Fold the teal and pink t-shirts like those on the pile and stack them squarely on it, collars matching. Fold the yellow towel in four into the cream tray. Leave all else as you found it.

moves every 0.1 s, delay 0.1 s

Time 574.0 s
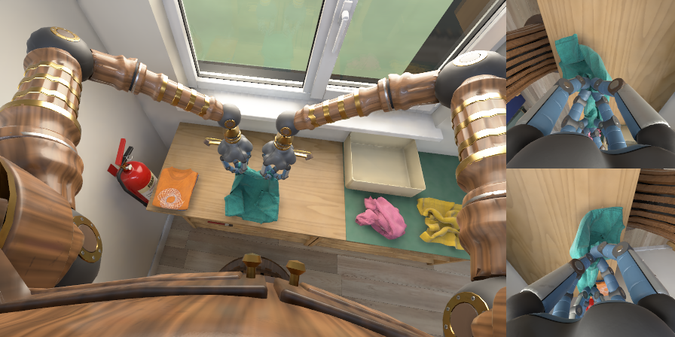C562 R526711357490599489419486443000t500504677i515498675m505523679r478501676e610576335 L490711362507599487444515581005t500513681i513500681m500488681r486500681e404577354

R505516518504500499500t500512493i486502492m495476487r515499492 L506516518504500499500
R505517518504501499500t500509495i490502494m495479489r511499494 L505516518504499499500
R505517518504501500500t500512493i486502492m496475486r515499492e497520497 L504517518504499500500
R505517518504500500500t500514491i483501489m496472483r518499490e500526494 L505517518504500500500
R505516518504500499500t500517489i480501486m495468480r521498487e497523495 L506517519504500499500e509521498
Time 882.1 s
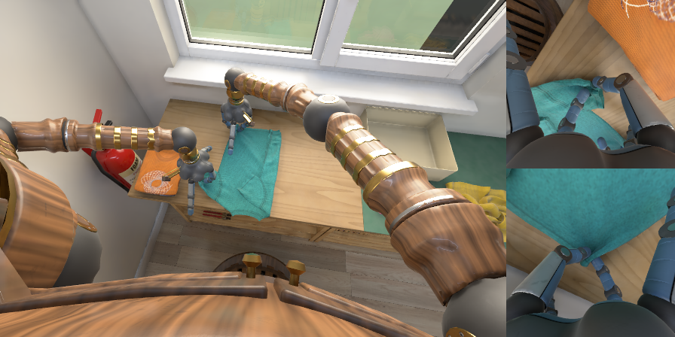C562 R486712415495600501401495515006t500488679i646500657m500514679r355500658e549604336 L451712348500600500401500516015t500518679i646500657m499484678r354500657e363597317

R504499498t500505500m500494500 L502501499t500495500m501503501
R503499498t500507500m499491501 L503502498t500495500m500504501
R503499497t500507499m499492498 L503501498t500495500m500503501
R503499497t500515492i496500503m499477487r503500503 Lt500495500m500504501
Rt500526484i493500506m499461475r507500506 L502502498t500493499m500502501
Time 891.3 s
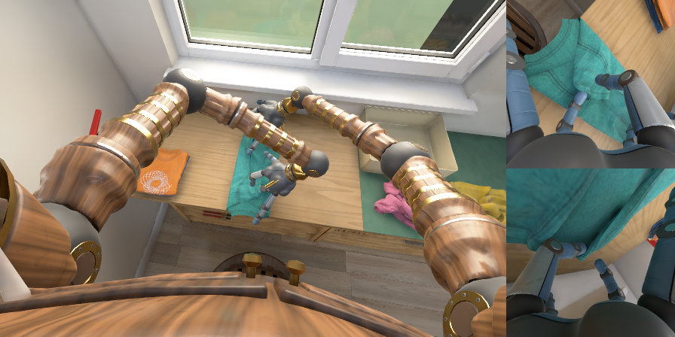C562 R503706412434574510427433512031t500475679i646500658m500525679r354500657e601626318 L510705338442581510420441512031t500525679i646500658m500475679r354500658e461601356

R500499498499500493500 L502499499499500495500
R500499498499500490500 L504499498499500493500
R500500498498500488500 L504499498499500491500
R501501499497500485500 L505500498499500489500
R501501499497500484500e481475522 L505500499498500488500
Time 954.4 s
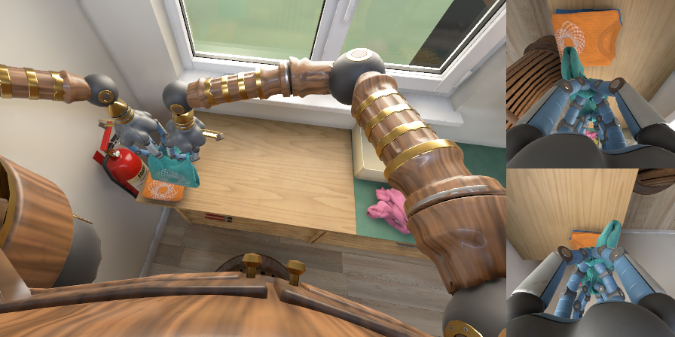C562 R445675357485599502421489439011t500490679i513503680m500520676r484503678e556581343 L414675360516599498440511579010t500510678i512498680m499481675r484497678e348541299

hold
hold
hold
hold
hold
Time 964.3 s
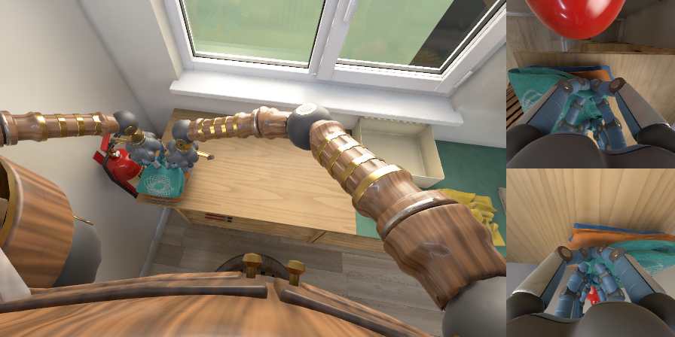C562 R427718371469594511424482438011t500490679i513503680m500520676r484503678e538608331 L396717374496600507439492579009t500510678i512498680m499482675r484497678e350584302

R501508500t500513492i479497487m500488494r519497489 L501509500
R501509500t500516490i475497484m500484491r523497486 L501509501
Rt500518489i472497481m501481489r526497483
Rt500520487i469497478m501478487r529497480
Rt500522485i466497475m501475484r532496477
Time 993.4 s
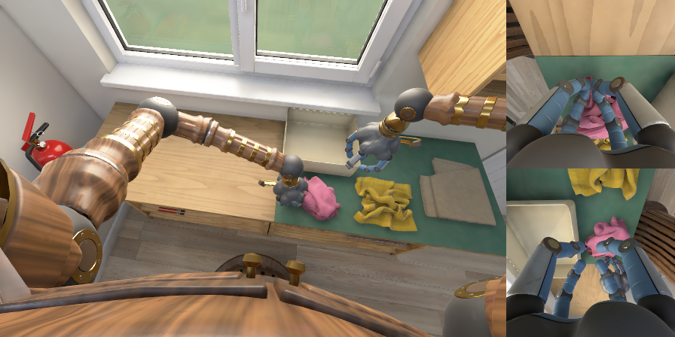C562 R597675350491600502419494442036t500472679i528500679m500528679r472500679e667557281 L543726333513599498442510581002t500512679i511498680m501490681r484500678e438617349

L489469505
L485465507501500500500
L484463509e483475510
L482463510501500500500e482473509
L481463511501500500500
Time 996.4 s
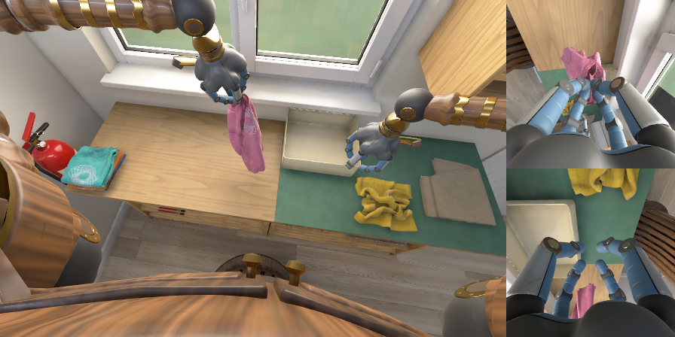C562 R597675350491600502419494442036t500472679i528500679m500528679r472500679e667558280 L489625378517596523441492580002t500512679i511498680m501490681r484500678e376547338

hold
hold
hold
hold
hold
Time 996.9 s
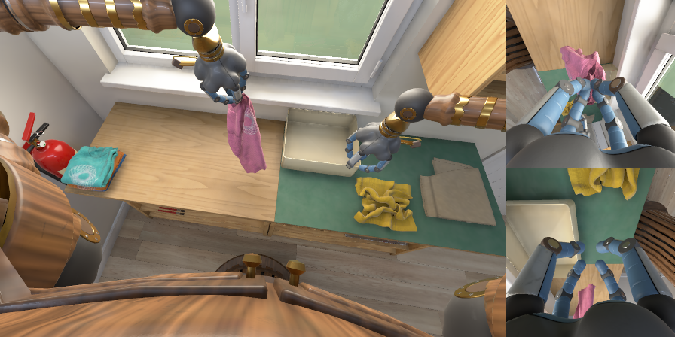C562 R597675350491600502419494442036t500472679i528500679m500528679r472500679e667557280 L489625378517596523441491580002t500512679i511498680m501490681r484500678e376547338

hold
hold
hold
R499499499500499500500
hold
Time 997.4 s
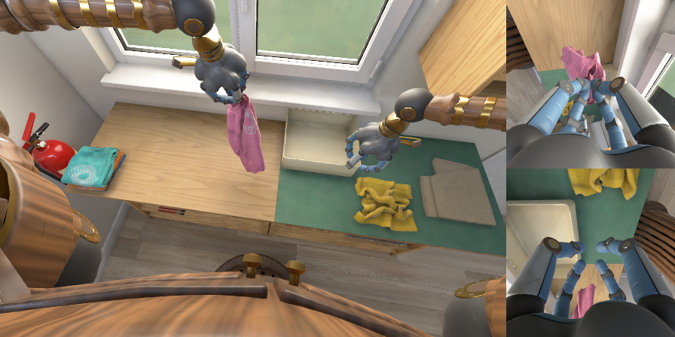C562 R597675350491600502419494441036t500472679i528500679m500528679r472500679e667557280 L489625378517596523441491580002t500512679i511498680m501490681r484500678e376547338

hold
hold
hold
hold
hold
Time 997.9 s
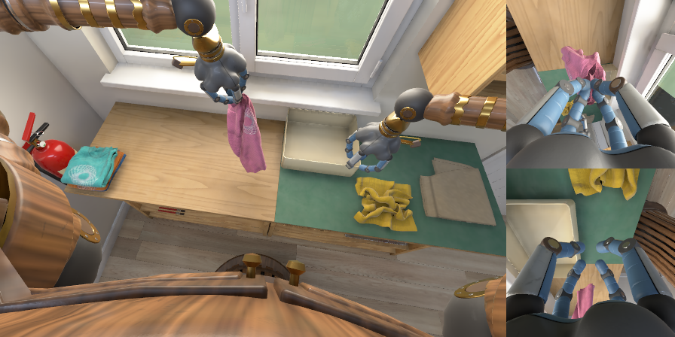C562 R597675350491600502420494441036t500472679i528500679m500528679r472500679e667557280 L489625378517596523441491580002t500512679i511498680m501490681r484500678e376547338

B500503500
B500510500
L497499499 B500520500
R496498499 B500530500
B499539501
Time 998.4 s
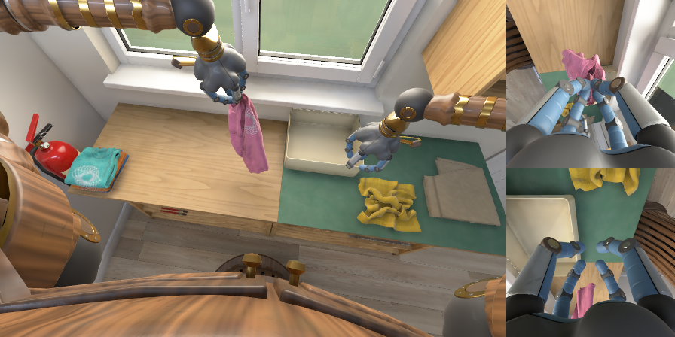C562 R596675350490600502420493441036t500472679i528500679m500528679r472500679e665557281 L488625378517596523441491580002t500512679i511498680m501490681r484500678e372547338

L495500499 B499547501
B500553501
B500557500
B499560500
B499562501
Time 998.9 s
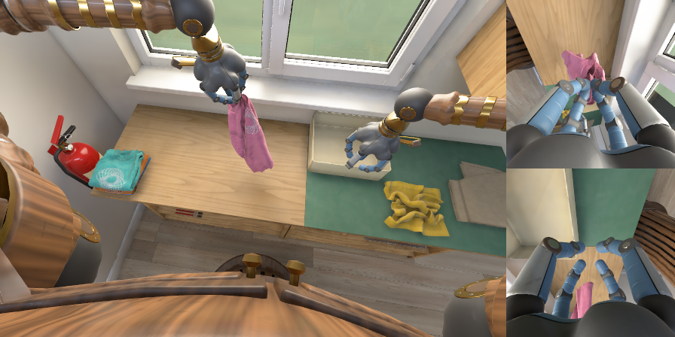C562 R597675350491600502420494441036t500472679i528500679m500528679r472500679e667557280 L489625378517596523441491580002t500512679i511498680m501490681r484500678e375547338

B500561501
B500559501
B499556501
B499551501
B500543500
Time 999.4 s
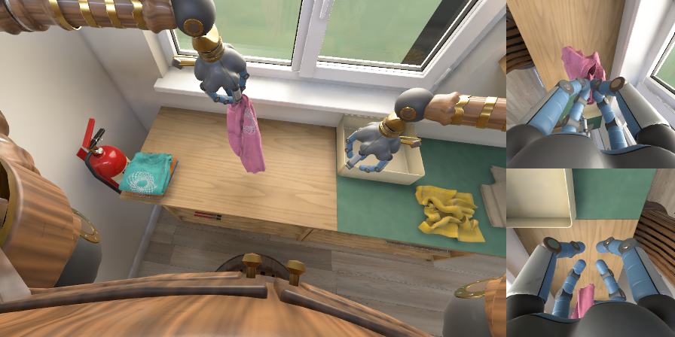C562 R598675350491600502420494441036t500472679i528500679m500528679r472500679e668557280 L489625377518596523441492580002t500512679i511498680m501490681r484500678e376547338

B500535500
B499526500
B499516500
hold
hold
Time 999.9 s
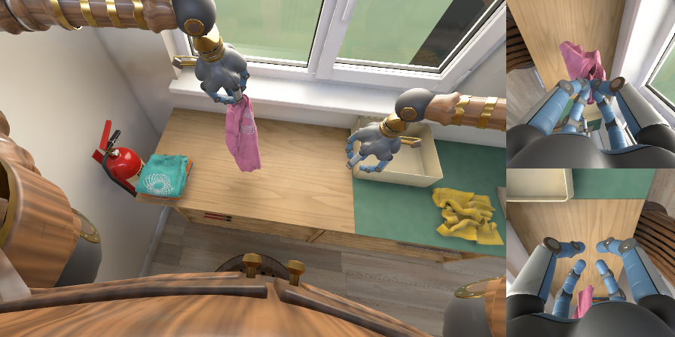C562 R598675350491600502420494441036t500472679i528500679m500528679r472500679e669557280 L490625377518596523441492580002t500512679i511498680m501490681r484500678e377547338

hold
hold
hold
hold
hold
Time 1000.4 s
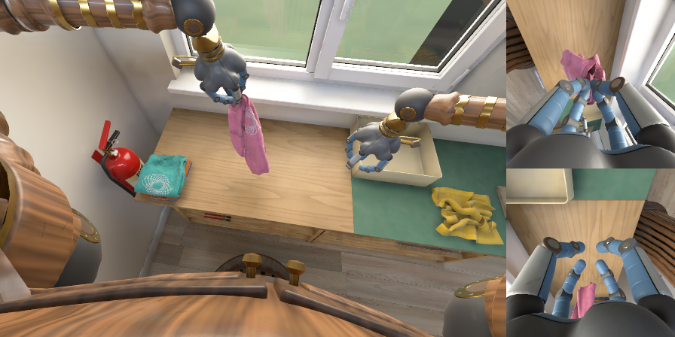C562 R597675350491600502420494441036t500472679i528500679m500528679r472500679e667557280 L489625378517596523441491580002t500512679i511498680m501490681r484500678e375547338

hold
hold
hold
hold
hold
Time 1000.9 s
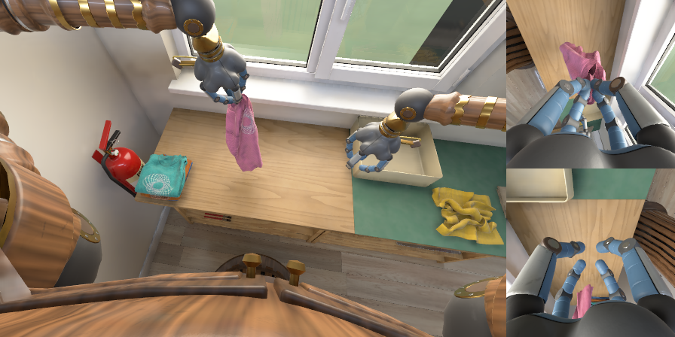C562 R597675350491600502420494441036t500472679i528500679m500528679r472500679e667557280 L489625378517596523441491580002t500512679i511498680m501490681r484500678e375547338

hold
hold
hold
hold
hold
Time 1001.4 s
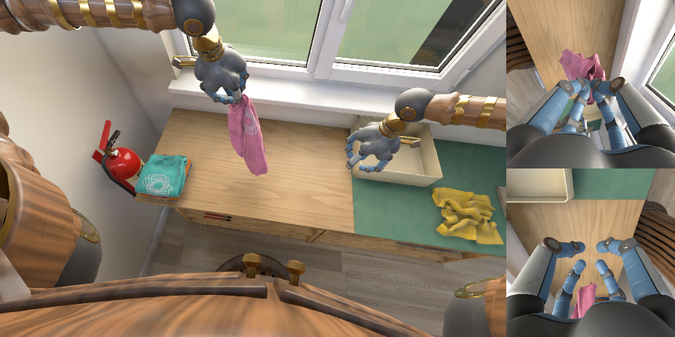C562 R597675350491600502420494441036t500472679i528500679m500528679r472500679e667557280 L489625378517596523441491580002t500512679i511498680m501490681r484500678e375547338

hold
hold
hold
hold
hold
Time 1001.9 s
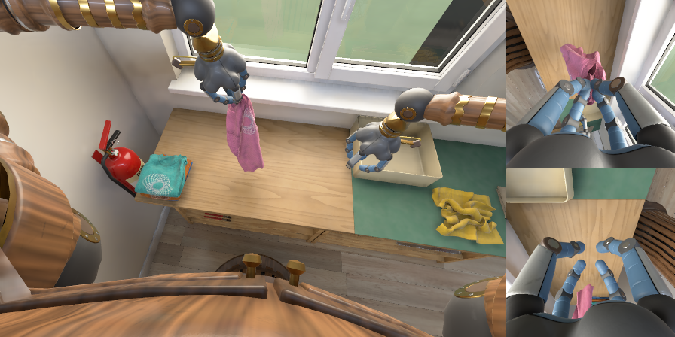C562 R597675350491600502420494441036t500472679i528500679m500528679r472500679e667557280 L489625378517596523441491580002t500512679i511498680m501490681r484500678e375547338

hold
hold
hold
hold
hold
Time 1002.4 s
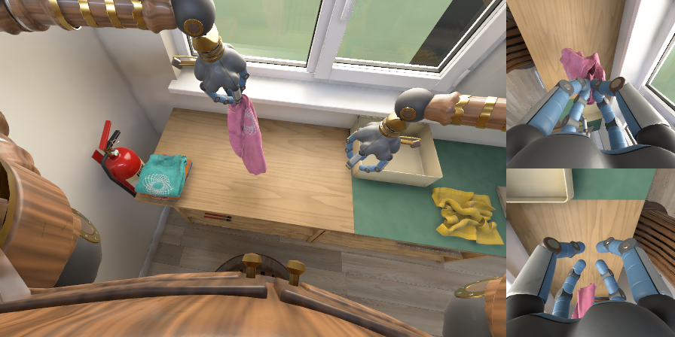C562 R597675350491600502420494441036t500472679i528500679m500528679r472500679e667557280 L489625378517596523441491580002t500512679i511498680m501490681r484500678e375547338

hold
hold
hold
hold
hold
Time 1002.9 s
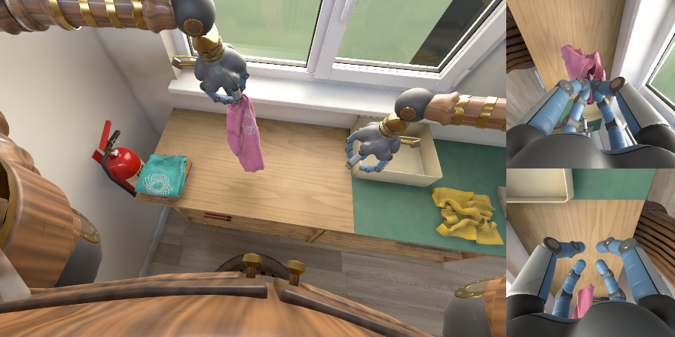C562 R597675350491600502420494441036t500472679i528500679m500528679r472500679e667557280 L489625378517596523441491580002t500512679i511498680m501490681r484500678e375547338

hold
hold
hold
hold
hold
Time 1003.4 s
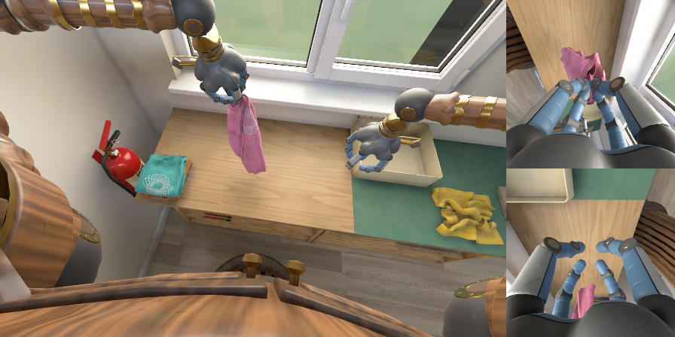C562 R597675350491600502420494441036t500472679i528500679m500528679r472500679e667557280 L489625378517596523441491580002t500512679i511498680m501490681r484500678e375547338

hold
hold
hold
hold
hold
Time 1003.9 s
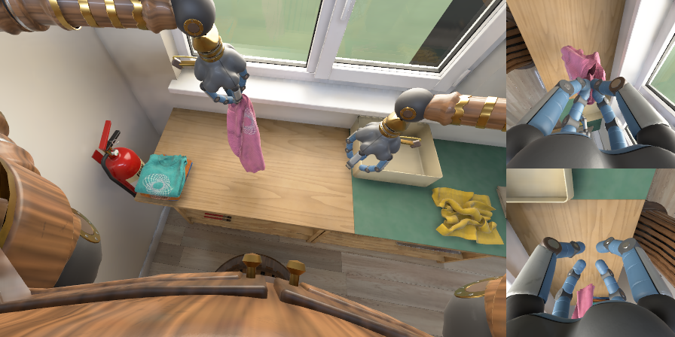C562 R597675350491600502420494441036t500472679i528500679m500528679r472500679e667557280 L489625378517596523441491580002t500512679i511498680m501490681r484500678e375547338

hold
hold
hold
hold
hold
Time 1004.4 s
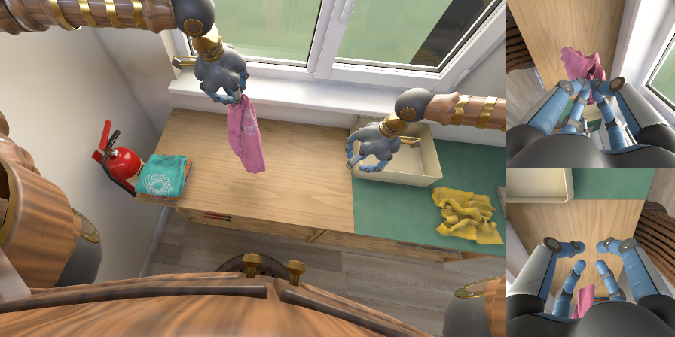C562 R597675350491600502420494441036t500472679i528500679m500528679r472500679e667557280 L489625378517596523441491580002t500512679i511498680m501490681r484500678e375547338

hold
hold
hold
hold
hold
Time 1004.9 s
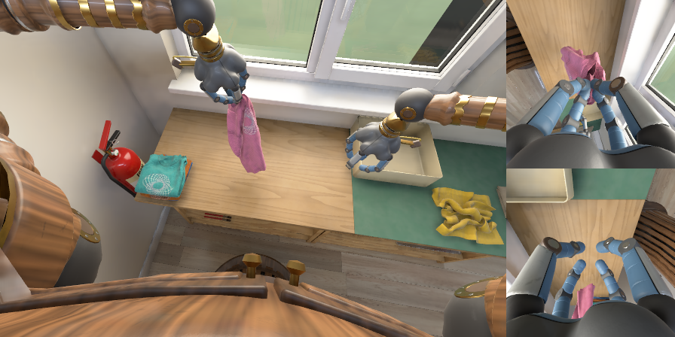C562 R597675350491600502420494441036t500472679i528500679m500528679r472500679e667557280 L489625378517596523441491580002t500512679i511498680m501490681r484500678e375547338

hold
hold
R498499499 L501499501501502501500
R498500499 L504499503501505501500
R497501500 L507500505501508502500
R497501500 L508500506502509503500
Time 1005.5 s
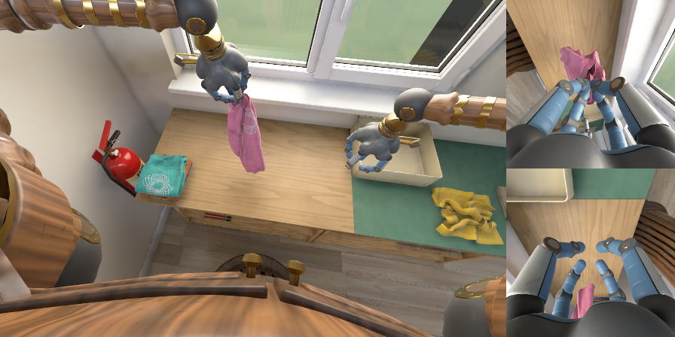C562 R597675350491600502420494441036t500472679i528500679m500528679r472500679e667558281 L490625379517596523445490583002t500512679i511498680m501490681r484500678e377547339

R496500500 L509500507502510504500
R496501500 L510500508502512504500
R495501500 L511500509503512503500
R495501500 L510500509503512503500
R494501501 L510500509502512504500e516496510
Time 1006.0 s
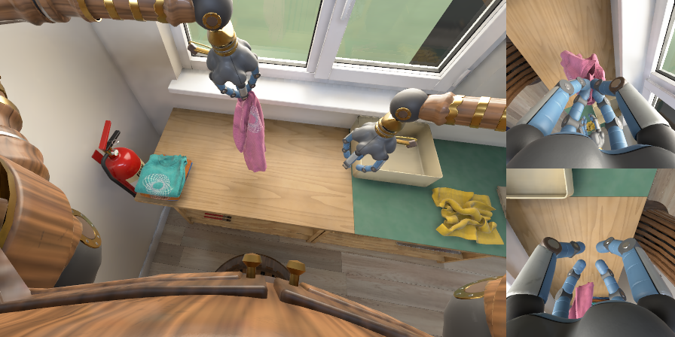C562 R595676351491600502420494441036t500472679i528500679m500528679r472500679e666559283 L497626384515596523467483593002t500511679i511498680m501490681r484500678e385546344

R494501501500501500500 L510500509502512504500
R495501501 L511501509503512504500
R495501501 L510502509503512504500
R494501501 L510501509502512503500
R494501501 L509501509502512503500
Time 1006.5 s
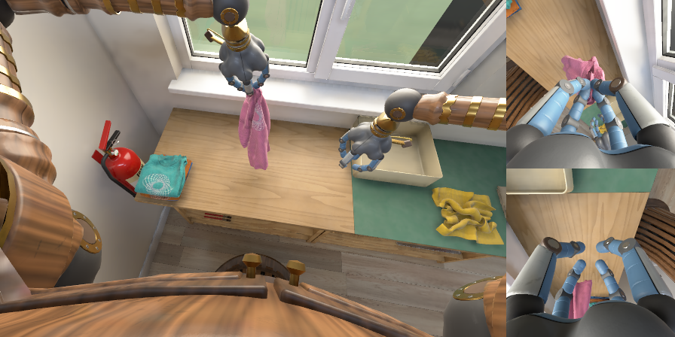C562 R592677352491600502419493442036t500472679i528500679m500528679r472500679e665560285 L503627390513596524491477597002t500511678i511499680m501490681r484500678e393545349

R494501501 L509501509502512504500
R494501501 L509501509502512504500e517498508
R494501501 L510501509502512504500
R494501502 L509502510502512504500
R493501502 L509503510502512504500
